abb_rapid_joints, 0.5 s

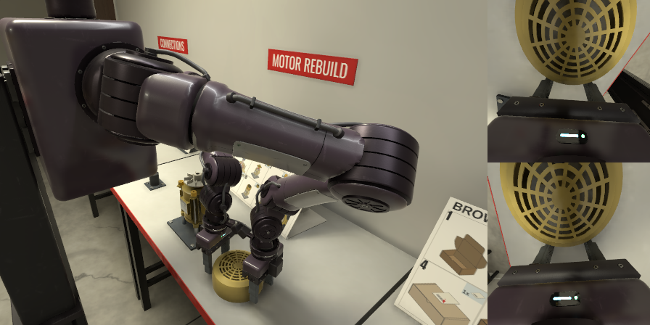R joints 74 51 -123 112 -50 -25 40, 317 -220 24, 0 0 -100, 97 26 0, 59. L joints 74 -8 -123 89 -60 -16 113, 278 -73 24, 0 0 -100, -97 -26 0, 60. Torso joints 863. Base. Camera -60 -602 635, 57 70 -43, 78 -62 2
T_ROB_R: MoveAbsJ [74.0,50.8,-122.6,111.7,-50.1,-25.2,40.0], vmax, fine, tool0;
T_ROB_R: g_MoveTo 59.5;
T_ROB_L: MoveAbsJ [73.7,-8.2,-122.7,89.4,-59.6,-15.8,113.2], vmax, fine, tool0;
T_ROB_L: g_MoveTo 59.6;
Set_torso [863.4];
Set_base [0.0,0.0,0.0];

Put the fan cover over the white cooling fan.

T_ROB_R: MoveAbsJ [73.6,50.4,-122.5,111.9,-49.8,-25.5,40.5], vmax, fine, tool0;
T_ROB_L: MoveAbsJ [72.5,-8.4,-121.6,87.8,-60.5,-16.3,112.0], vmax, fine, tool0;
Set_base [0.0,0.1,0.0];
